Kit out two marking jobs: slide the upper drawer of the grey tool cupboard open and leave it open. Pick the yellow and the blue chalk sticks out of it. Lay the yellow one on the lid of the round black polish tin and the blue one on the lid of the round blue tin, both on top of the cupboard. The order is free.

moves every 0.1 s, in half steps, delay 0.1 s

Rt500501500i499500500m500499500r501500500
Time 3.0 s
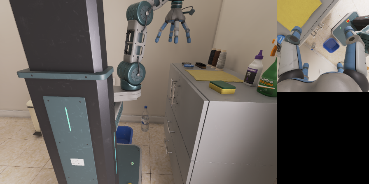C522 R549501462500600500400500505160t500407658i593500658m500593658r407500658e500474426

R488518502t500512500i488500500m500488500r512500500
R472546505
R457574512t500511499i489500499m500489499r511500499
R448594517500502500500t500511499i490500499m500490499r510500499
R444606526500504500500t500512500i489500500m500489500r511500500
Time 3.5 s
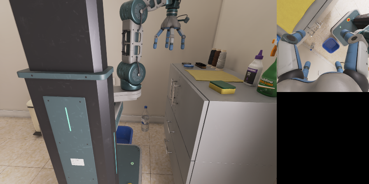C522 R541515464500600500400500505137t500422657i579500657m500579657r421500657e490473419

R445612532500508500500t500513500i488500500m500488500r512500500
R448614538502510500500t500513500i488500500m500488500r512500500
R452614541502510498500t500512500i488500500m500488500r512500500
R457616544501510494500t500512500i488500500m500488500r512500500
R463618545500512490500t500512500i488500500m500488500r512500500
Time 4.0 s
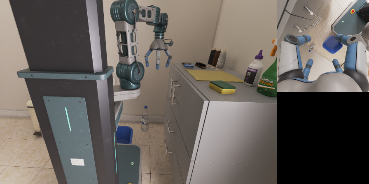C522 R528545474502600500401502514099t500443657i561500658m500561658r439500658e484473417

R470620546500514488500t500512500i488500500m500488500r512500500
R474620545501516486500t500505500i488500500m500488500r512500500
R481622544503516481500t500505500i495500500m500495500r505500500
R487622541502516479500i495500500m500495500r505500500
R493626538502518477500t500504499i495500499m500495499r505500499
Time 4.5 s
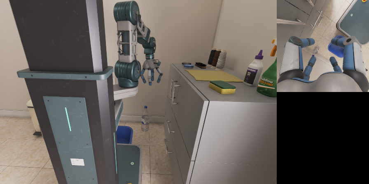C522 R523574485514599499404513526076t500454657i548500658m500548658r452500658e485473428

R500628533504520475500t500509498i485500497m500485497r515500497
R506628521507522470500t500503500i495500499m500495499r505500499
R514630512508524468500t500498501i502500501m500502501r498500501e512556646
R522628496510526464500t500495501e505586643
R530626476511526459500e484618637
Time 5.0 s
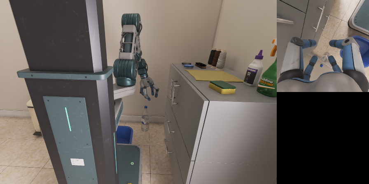C522 R526611490540592497419536547067t500457657i543500657m500543657r457500657e489485470

R535616455515526457500m500502500
R537608436517526456500i501500500e441666612
R540596426517522458500e435678577
R543584423518520462500
R544574437515516469500
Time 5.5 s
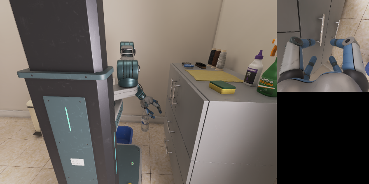C522 R537637474569572496448553567070t500455657i545500658m500545657r455500658e476526494

R543566458512510477500
R532548476508506486500
hold
hold
hold
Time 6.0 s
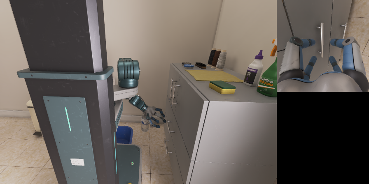C522 R543647468576565497458554573070t500455657i545500658m500545657r455500658e475544494

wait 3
R522518498t500505500i495500500m500495500r506500500
R542534497
R552540493i495500500m500495500r506500500
R548538495t500505500i495500500m500495500r506500500
R544534496i495500500m500495500r506500500
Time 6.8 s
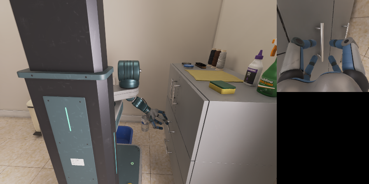C522 R551653468576565496458554573061t500460657i540500658m500540657r461500658e488551491

R536528498500500500500t500504500i495500500m500495500r506500500
R520516498t500504500i495500500m500495500r506500500
Rt500504500i495500500m500495500r506500500
R500502500t500504500i495500500m500495500r506500500
Rt500504500i495500500m500495500r506500500
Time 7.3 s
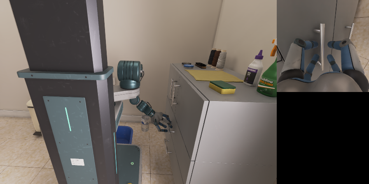C522 R557658467576564496458554573046t500467657i533500658m500532657r470500658e495554489

Rt500504500i495500500m500495500r506500500
R500500500t500504500i495500500m500495500r506500500
R502500500t500504500i495500500m500495500r506500500
Rt500504500i495500500m500495500r506500500
Rt500504500i495500500m500495500r500500499
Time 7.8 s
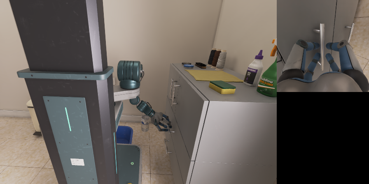C522 R558658467576564496458554573033t500473657i525500658m500525657r478500658e495554489

R500502500t500504500i495500500m500495500r499500499
Rt500504500i495500500m500495500
Rt500505500i495500500m500495500
R500500502t500500501i495500500m500495500
Rt500499500i495500500m500495500
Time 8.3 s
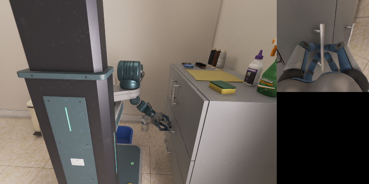C522 R558658467576564496458554573021t500478658i519500658m500519657r478500657e495554489

R500502500i495500500m500495500
Ri494500500m500495500
Ri494500500m500495500
Rt500505498i493500497m500494497r506500498
Rt500515493i480500487m500480487r521500489
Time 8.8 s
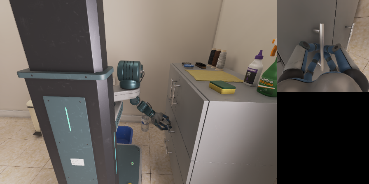C522 R558659467576565496458554573016t500477658i512500659m500513658r477500657e495554489

R492498499t500523487i468500475m500468476r534500479
R472498501t500524485i465500471m500465472r536500475
R448496503t500522487r533500477
R428496505
R412496506i467500473e382504521
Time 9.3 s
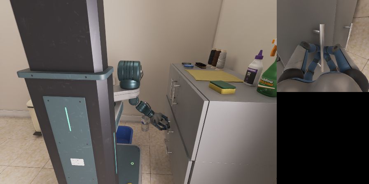C522 R553659467576565496458554573006t500484654i509500656m500509656r485500655e486556491

R404492507t500515490r526500481
R398492508m500468474
R394490507
R390490508t500497502i492500495m500492496r501500500
R390490508t500506497i478500485m500479486r514500492
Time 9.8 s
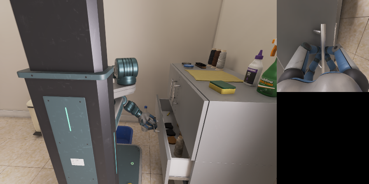C522 R528660469576565496458554573001t500490652i509500656m500509655r490500652e450558493

R390492508t500515491i466500473m500467474r526500481e366480469
R388492508r527500480
R390492508
R398492508
R410492506
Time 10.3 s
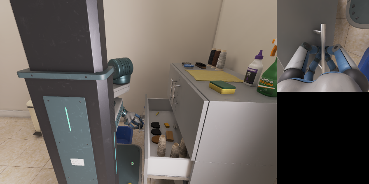C522 R500660470576565496458554573000t500490652i509500656m500509656r491500653e420554484

R420492506t500498502i491500496m500492496r502500500
R432492506t500507497i478500486m500478486r515500491
R444492504t500516490i466500473m500466474r527500480
R460492503i465500472m500466473r528500479
R478492502
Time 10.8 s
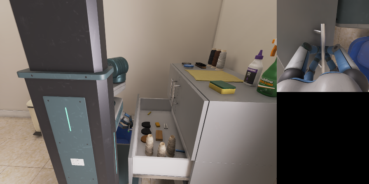C522 R483660471576565496458554573001t500490653i509500656m500509656r491500653e409551479

hold
Rt500499501i490500495m500491495r503500499
Rt500507496i477500485m500477485r517500490
R498492502t500493502i491500494m500492494r498500501
Rt500486502i507500500m500506500r493500501
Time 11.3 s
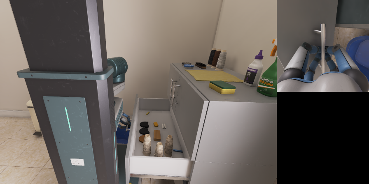C522 R482660471576565496458554573002t500489654i510500657m500510657r490500654e409550479

Rt500485502
Rt500484503i506500500m500506500r492500501
Rt500486502i506500500m500506500r491500502
Ri506500499m500506499r490500501
Rt500493500i506500499m500506499r490500501
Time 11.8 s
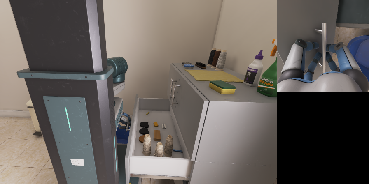C522 R481659471576564496458554573033t500467657i519500657m500519657r479500656e409549479

Rt500492501i509500501m500506499r492500501
Rt500490501i512500502m500508500
Rt500489502i513500503m500509501
Rt500490503i513500502m500511501
Ri513500501m500508501
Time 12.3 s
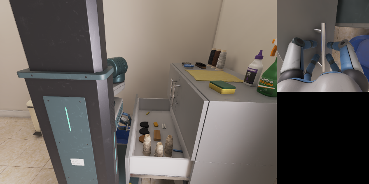C522 R481659471576565496458554573048t500462657i532500659m500529656r470500657e408549479

Rt500494504i512500501
Rt500498503i512500500
Rt500502501i512500499
R504500497t500504499i511500499
R498498498t500505496i512500499
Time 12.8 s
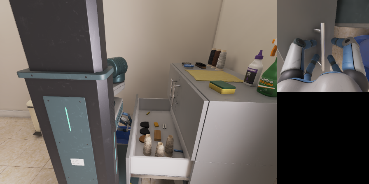C522 R481658471576564496458554573056t500462660i552500659m500536657r470500657e408549479

R486488501t500505495i512500499
R472476503t500501498i512500498
R466468502t500498501i508500499
R464464502t500497502
R464460500
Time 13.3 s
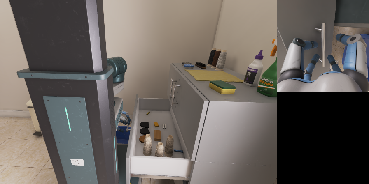C522 R476653471576565496458554573053t500465657i567500658m500536657r470500657e405542477

R468464502
R482478501e501476492
hold
hold
hold
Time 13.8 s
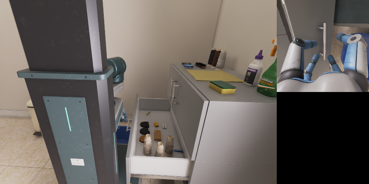C522 R470647472576565496458554573054t500464657i568500658m500537657r470500657e404536475

Rt500487500i484500500m500511500r506500501
Ri487500501r514500494
Ri490500502m500511500r515500494
Ri484500498r514500493
Ri484500498r514500492
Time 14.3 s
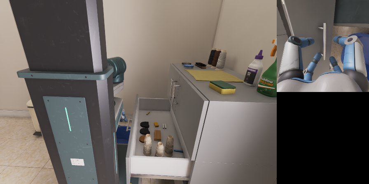C522 R470647472576564496458554573078t500451657i553500659m500548657r484500652e404536475

Ri484500498r513500492
Ri485500496r513500491
Ri485500496r512500491
Ri485500495r512500490
Ri486500495r511500490
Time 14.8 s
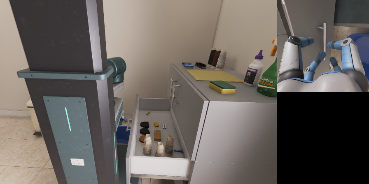C522 R470647472576564496458554573079t500451657i529500654m500549657r503500639e404536475

Ri486500494r510500489
Ri486500493r510500489
Ri487500492r509500488
Rt500474500i487500492r509500488
Rt500482502i487500492r508500488
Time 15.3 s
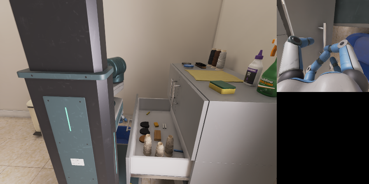C522 R470647472576564496458554573085t500445658i516500648m500549657r517500623e404536475

Rt500485502i487500492r507500488
Rt500491502i488500492r507500488
Rt500490501i488500492r507500488
Rt500488499i488500491r504500490
Rt500488499i488500491r501500493
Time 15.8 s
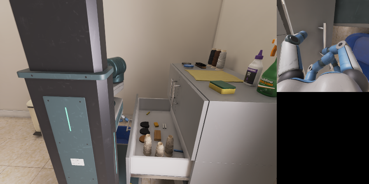C522 R470647472576564496458554573109t500421660i507500642m500549657r524500607e404536475

Rt500489498i489500490r500500494
Rt500490498i489500490r499500495
Ri490500489r499500496
Ri491500489
Ri491500489
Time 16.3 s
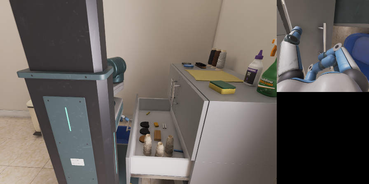C522 R470647472576564496458554573123t500407658i491500627m500549657r524500598e404536475

Ri492500488
R500494500i492500488
R494468501i493500488
R492436503502500500500i493500488
R511410504506504501500i493500488
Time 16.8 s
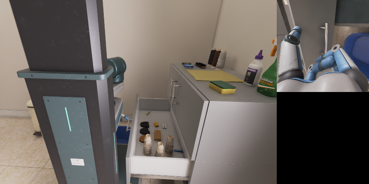C522 R469641472576565496458554573123t500407657i487500621m500549657r523500595e404529475

R539398503511506504500
R569400502518510507500i493500488e600386480
R592412502522512508500e640394463
R611436498526514510500
R621462497529516513500e652448463
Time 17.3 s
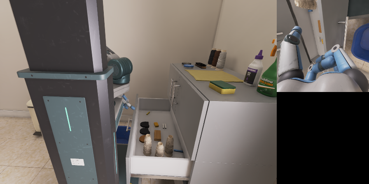C522 R488618473571571501461538584123t500407657i486500621m500549657r523500595e430502470

R625498492531518515500e655484456
R625530482531520515500
R612556480529518513500
R606570477527518513500
R601580472525516514500
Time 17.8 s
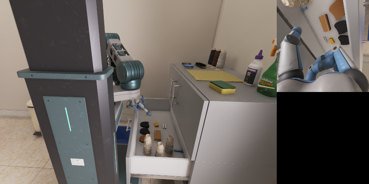C522 R515625470563578508472513595123t500407658i486500621m500549657r523500595e456504468

R596584469523516512500
R596584467520516511500
R593582465520514509500
R589578466516514507500
R586570468513514506500
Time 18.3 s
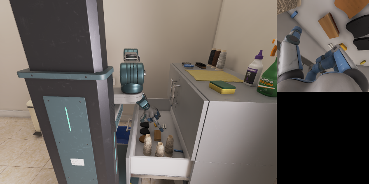C522 R542648461556581513488492599123t500407657i486500621m500549657r523500595e494530474

R573560475511512504500
R557550480509510503500
R533530490506506501500
hold
Re485488442
